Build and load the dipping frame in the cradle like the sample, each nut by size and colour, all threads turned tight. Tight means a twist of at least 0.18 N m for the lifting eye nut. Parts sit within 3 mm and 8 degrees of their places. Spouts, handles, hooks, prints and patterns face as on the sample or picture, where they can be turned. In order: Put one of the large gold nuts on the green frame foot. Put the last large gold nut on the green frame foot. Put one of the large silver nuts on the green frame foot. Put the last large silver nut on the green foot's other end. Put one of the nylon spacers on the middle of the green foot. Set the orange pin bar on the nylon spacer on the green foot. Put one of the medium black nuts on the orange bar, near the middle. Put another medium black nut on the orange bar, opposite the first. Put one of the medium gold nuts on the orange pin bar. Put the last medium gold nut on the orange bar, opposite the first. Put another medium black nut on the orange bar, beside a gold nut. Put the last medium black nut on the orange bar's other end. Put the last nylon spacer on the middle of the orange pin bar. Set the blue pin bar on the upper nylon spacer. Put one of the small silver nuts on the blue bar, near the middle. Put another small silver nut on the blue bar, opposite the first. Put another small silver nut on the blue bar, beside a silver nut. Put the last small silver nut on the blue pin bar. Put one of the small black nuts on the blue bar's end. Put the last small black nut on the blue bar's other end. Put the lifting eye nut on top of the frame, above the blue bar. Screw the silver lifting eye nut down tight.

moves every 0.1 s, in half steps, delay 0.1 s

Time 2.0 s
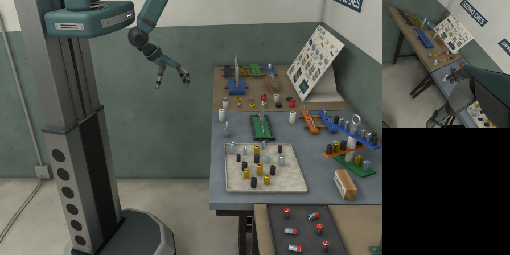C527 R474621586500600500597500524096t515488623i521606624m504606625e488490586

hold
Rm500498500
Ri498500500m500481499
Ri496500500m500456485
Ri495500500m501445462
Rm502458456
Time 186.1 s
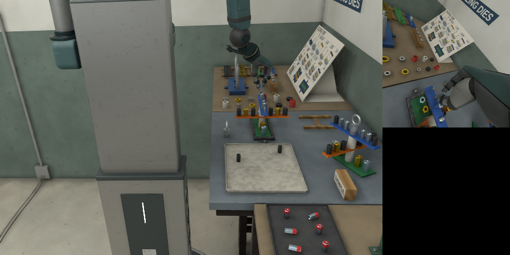C527 R564622580500600500589500545001t515535624i516558626m507544563e524483556

hold
hold
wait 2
R502504499
R502510499
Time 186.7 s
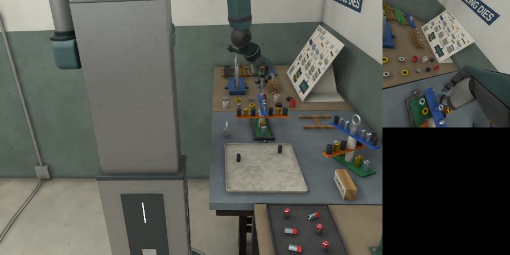C527 R564622580500600500589500545001t515535624i516558626m507544563e524483556

R502514499
R499518498
R499522498
R499526498
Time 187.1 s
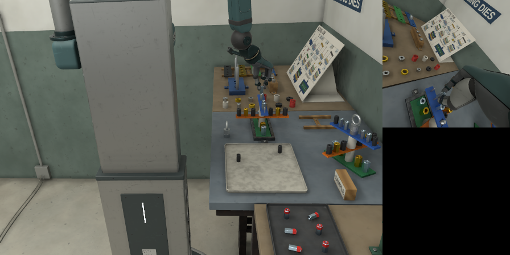C527 R564625580500600500589500545001t515535624i516558626m507544563e526487556

R500524500
R500518500
hold
hold
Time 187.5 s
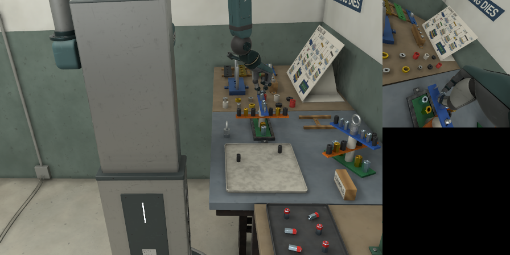C527 R564630580500600500589500545001t515535624i516558626m507544563e527490557

hold
hold
Rt501505499i501495498m500501500
Rt499500500i500499500m500500499
Rt500498500i500502500m500499500
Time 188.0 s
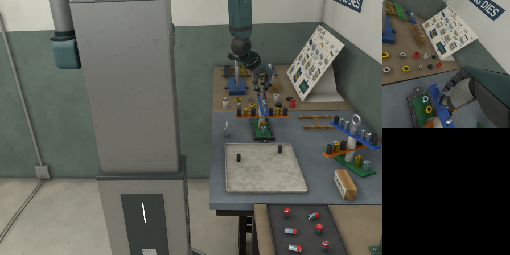C527 R564630580500600500589500545002t515535624i516558625m507544563e527490557

Rt500496500i499504500m500499500
Rt500494500i499507500m500500502
Rt500494500m500500504
Rt500497500m499500508
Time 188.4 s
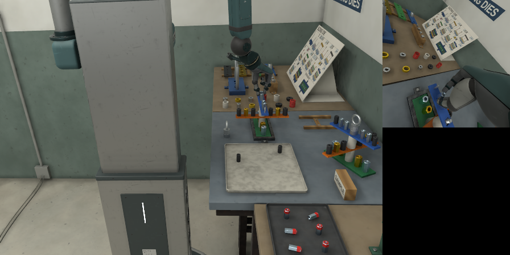C527 R564630580500600500589500545009t515530624i515564626m507544564e527490557

Ri500501500
R499490498
R498472494m500500502
R491456478499502498500m500500502
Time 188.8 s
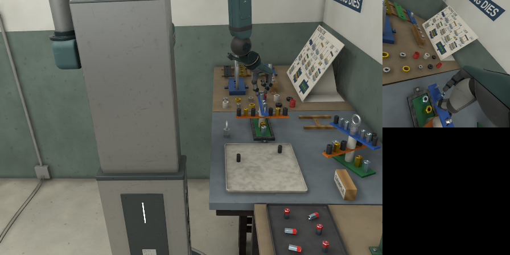C527 R564629580500600500589500545012t515528624i515567626m506543570e527490557

R478446451497506499500m500500502
R468452425497508499500m500500502
R460472406495512498500m500500502
R458500396495514498500
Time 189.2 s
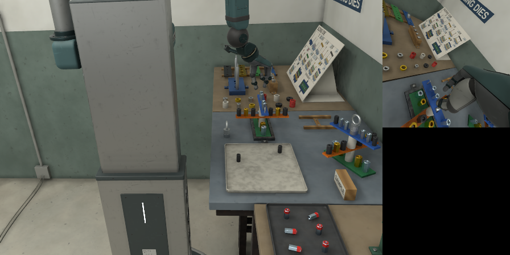C527 R559619569501600499591499541012t515528624i515566626m506543573e524478549

R458524396495514498500m500501501
R459542398493514499500
R460552400493516499500
R462556399493518499500
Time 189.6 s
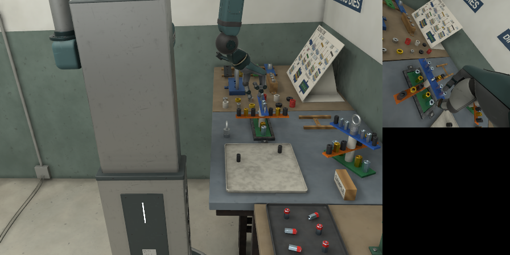C527 R551624548503600495595499532012t515528624i515566626m506544574e531485538

R462556399493520499500
R460558400493520499500
R461558402493522499500
R462556401494524500500
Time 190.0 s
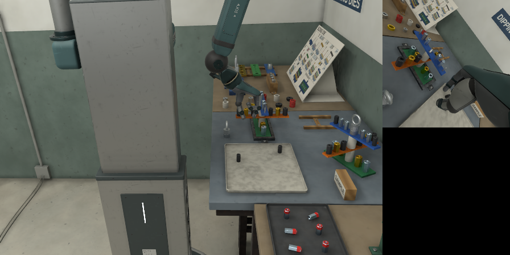C527 R542636528503599490598499519012t515528624i515566626m506544574e539500523

R462556401494526500500
R464552411494524500500
R471542428494520500500
R481528447496514500500
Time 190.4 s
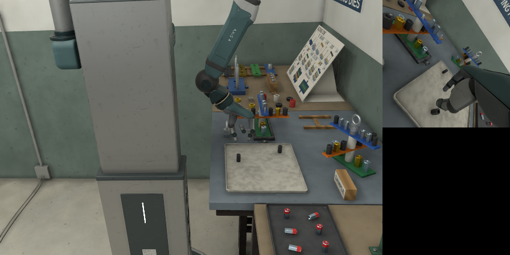C527 R536646512500599487600500503012t515528624i515566626m506544574e541511509

R487516467497508499500
R493508481498504501500
hold
hold
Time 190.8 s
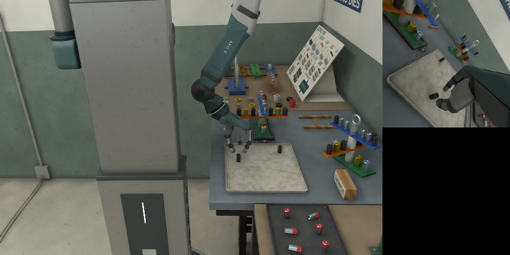C527 R533650504499599484600500496012t515528624i515566626m506544574e539517501

hold
hold
hold
R500516504
R499528509500498500500
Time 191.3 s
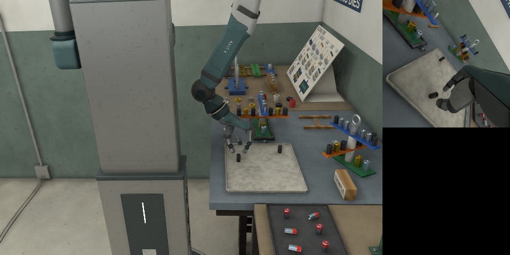C527 R533651504499599484600500496012t515528624i515566626m506544574e540518501

R500530511500496500500
R501522508
hold
hold
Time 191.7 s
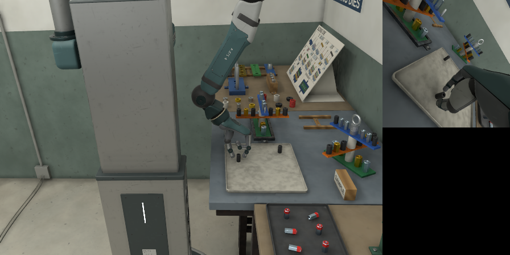C527 R533656505500599484600500498012t515528624i515566626m506544574e540523502

R500500500
hold
Rt500505500i500493500
hold
Ri501493499
Rt500504500i501493499
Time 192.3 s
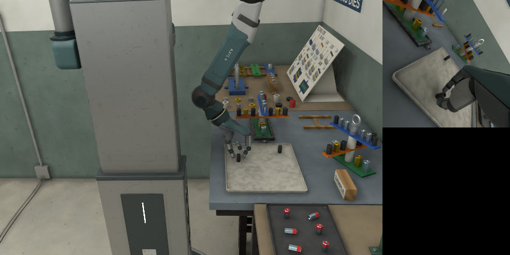C527 R533656505500599484600500498007t515531624i515562626m506544574e540523502

Rt500504500i501494500
Rt500501500i500499500
Rt501504498i501496498m500500499
Rt501508497i501492496m500500497
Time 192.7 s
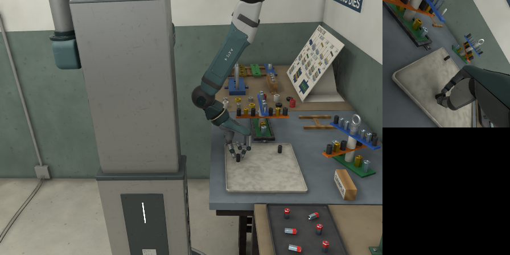C527 R533656505500599484600500498003t515533625i516558626m506544574e540523502

R500498500t501510496i501491496
R501484502t501509497m500500497
R505466507500496500500t501510497m500500497
R515450520500492500500t501509498m500500497
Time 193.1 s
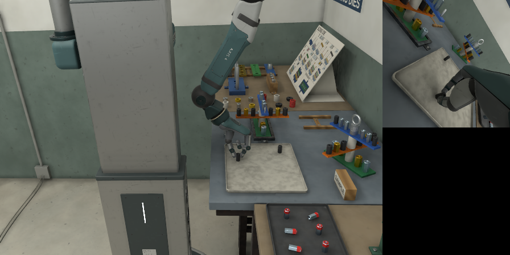C527 R533654506499599485600500498002t515534623i516557625m506544571e540519503

R523442536500486500500i502491497m500500497
R533436549500480500500
R540434557500478500500m500500497
R542432563500478500500
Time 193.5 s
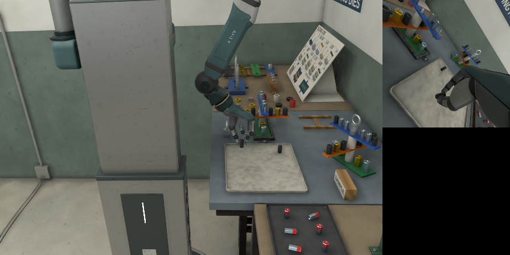C527 R538642513501599484600500509002t515534624i517557625m506544567e540504513

R544430566500478500500
R548434571500478500500m500500497
R549440575500478500500
R554452580500478500500
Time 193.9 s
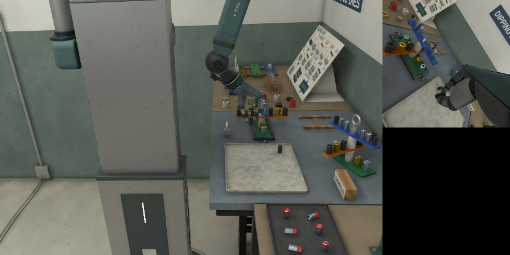C527 R548628526504599484597500525002t515534624i517557625m506544564e534487526

R556466581502478499500
R549482573502482499500
R538494558500486500500
R524498538500492500500
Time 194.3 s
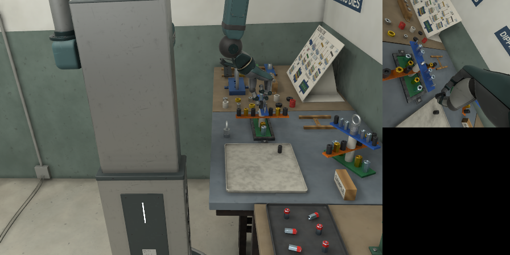C527 R557622540506599485593500537002t515534624i517557625m506544563e530481534

R513500523502496499500
R504500511
hold
hold
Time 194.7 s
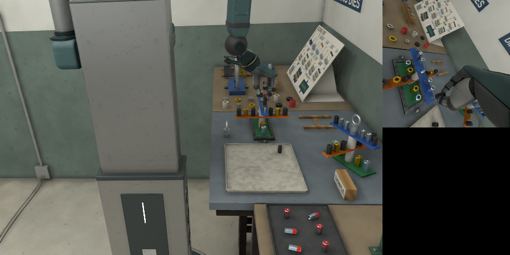C527 R561622545507599486591500541002t515534624i517557625m506544563e530481537

hold
hold
R500506500
R502512499
R502514499
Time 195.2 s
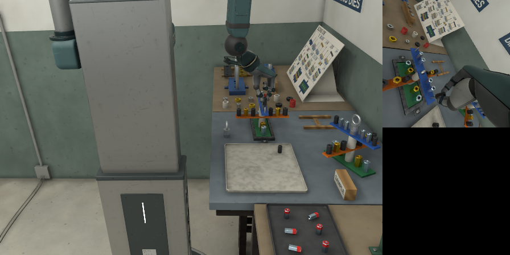C527 R561623545507599486591500540002t515534624i517557625m506544563e530482537

R500516500
R500520500
R500522500
R504518500
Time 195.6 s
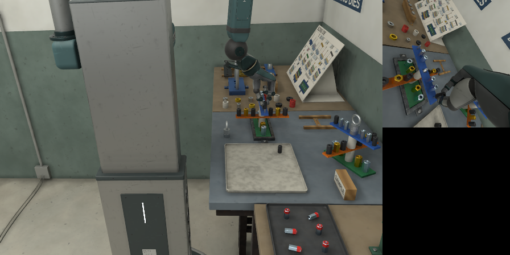C527 R561626545507599486591500540002t515534624i517557625m506544563e532485537

R510514498
R512510497
R511508500500500500500
R506506500
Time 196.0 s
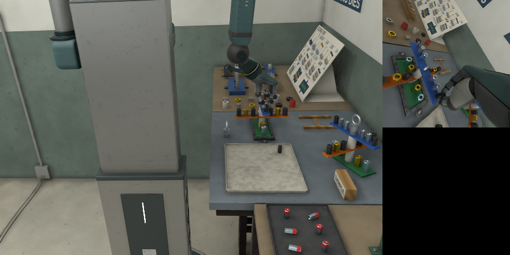C527 R563629545507599486592500540002t515534624i517557625m506544563e533488537

hold
hold
hold
Rt501505499i500496499
Rt499500500i500499500
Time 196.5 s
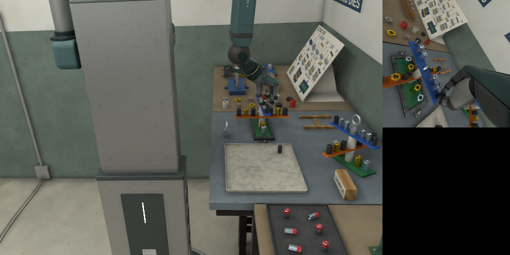C527 R564630545507599486592500540002t516534624i517557625m506544563e534489537

R500498500t500498500i500502500
Rt500496500i500504500
Rt500496500i500504500
Ri500504500m500500501
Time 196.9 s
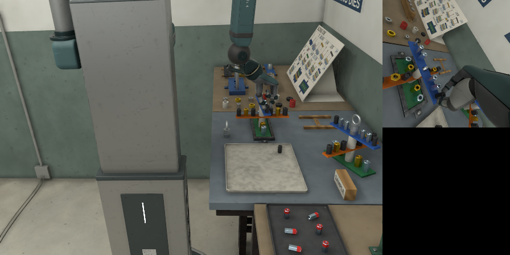C527 R564630545507599486592500540006t516531624i517560625m506544563e533489537

Rt500498500i499503500m500498503
Ri499503500m500499507
Rt500499500m500500508
hold
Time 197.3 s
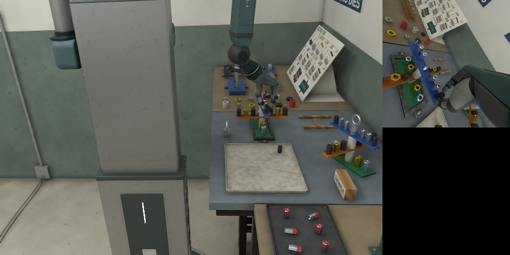C527 R564630545507599486592500540009t515529624i516564625m507543566e533489537

R501494497501502502500m500501504
R501482493503506501500
R502484484506514500500m500500502
R503500471513524499500
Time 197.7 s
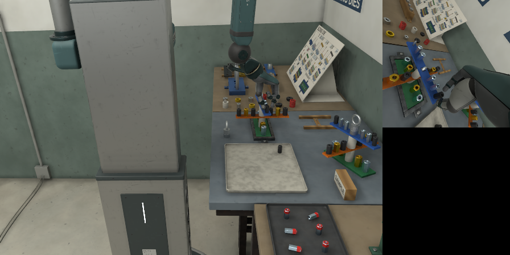C527 R564627544506599487593500538011t515528624i516565625m507544573e533487536

R507516463517532500500
R508524460518534501500
R507528458518536501500
R504530457519536499500
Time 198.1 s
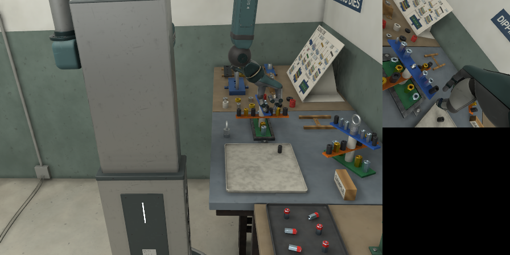C527 R565631538503600497599497516011t515528624i516565625m507543574e536492530

R504530455518534497500
R506530455516534498500
R506530457517534500500
R504532457518534497500
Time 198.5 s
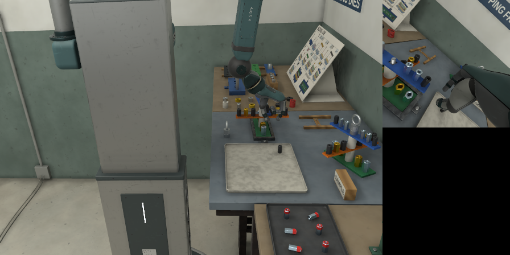C527 R566637529505599509599496491011t515528624i516565625m507543574e539499523

R504532457518534497500
R504532455518534497500
R504532455518534497500
R502534456519534494500
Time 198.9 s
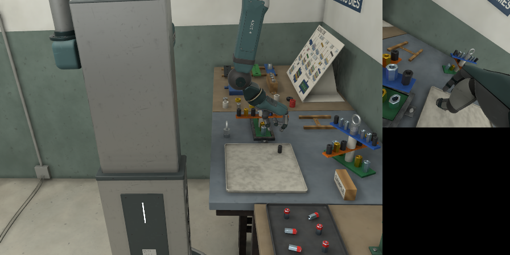C527 R567644522511597521594497466011t515528624i516565625m507543574e541507516

R501530461517530495500
R502524467514524497500
R501516476510518498500
R500510485506510498500
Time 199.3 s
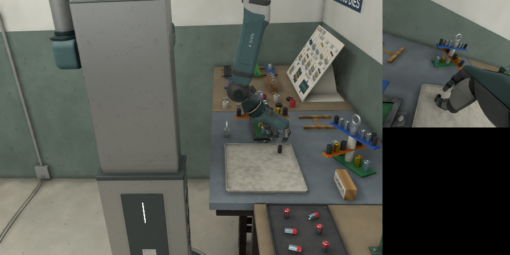C527 R568649515518594529585499448011t515528624i516565625m507543574e541514510

R501504491502506499500
hold
R500500500500500500500
R500500500
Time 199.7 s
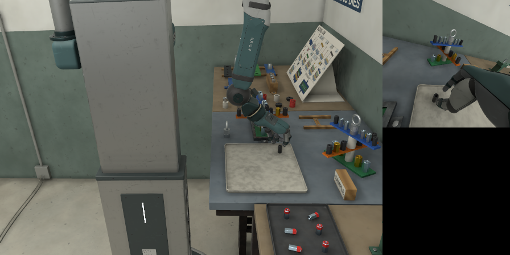C527 R568650513520593530583500445011t515528624i516565625m507543574e541514509

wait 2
R504514509500498500500
R509528516500496500500
R510532515500496500500
R508522510
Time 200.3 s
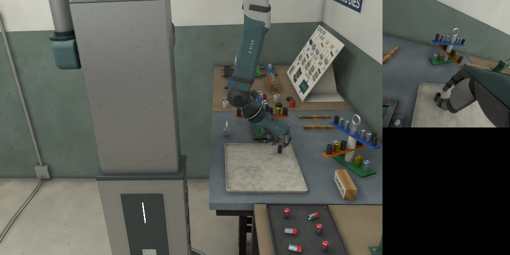C527 R569653515519593530584500446011t515528624i516565625m507543574e541517511

R502510506500498500500
hold
hold
hold
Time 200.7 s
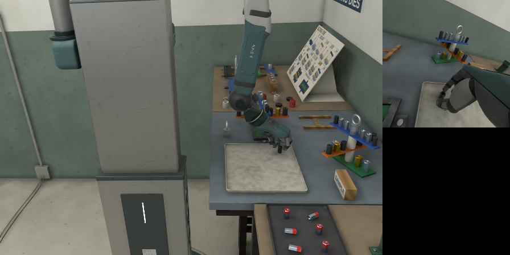C527 R570656516519593530585500447011t515528624i516565625m507543574e542520512

Rt500504500i500496500
R500500500
Rt500504500i500496500
Rt500504500i500495500
Ri500495500
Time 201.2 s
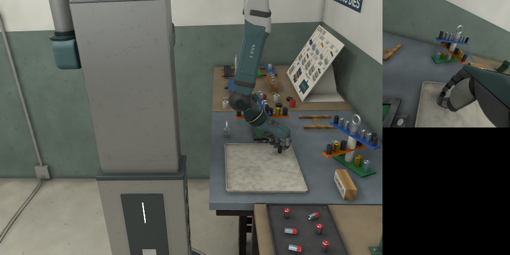C527 R570656516519593530585500447005t516532624i516561625m507543574e542520512

Rt499504500i500495500
Rt500501499i500498499
Rt500505498i501495498m500500499
Rt501509497i502491496m500500497
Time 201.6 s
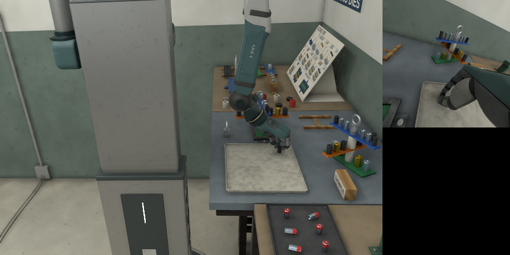C527 R570656516519593530585500447002t515534625i516559626m507543574e542520512

Rt501510497i502490497
R500498500i501491497m500500497
R503484501m500500497
R507466508500498500500m500500497
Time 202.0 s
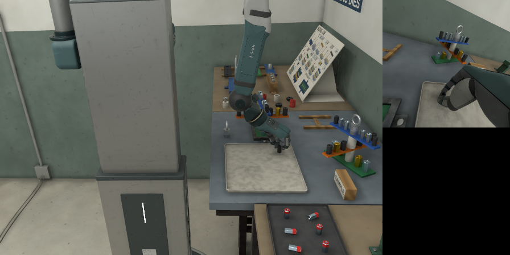C527 R570656516519593530585500447001t515534624i516558625m507544571e542520512

R521450526500494500500m500500497
R535446549500488500500
R542444567500482500500m500500497
R537444582500480500500
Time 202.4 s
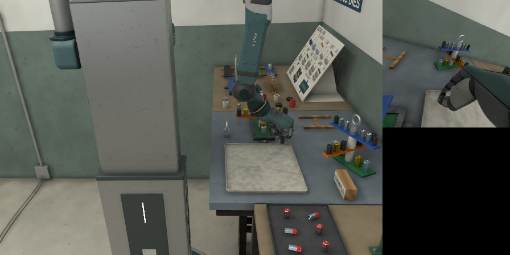C527 R575646523517593532588500453001t515534624i516558625m507544567e541508518

R526446591500478500500
R513448596500478500500m500500497
R501450599500478500500
R493450602502478499500
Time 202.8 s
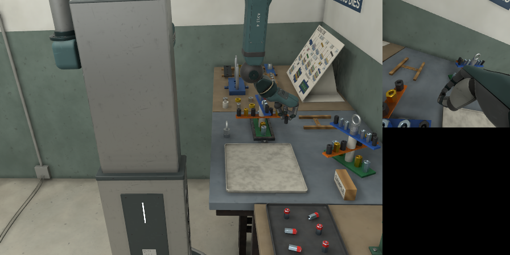C527 R579636539513594533594500465001t515534624i516558625m507544565e539500528

R492452603500478500500
R488454604500478500500
R483456602500478500500
R474462603500478500500
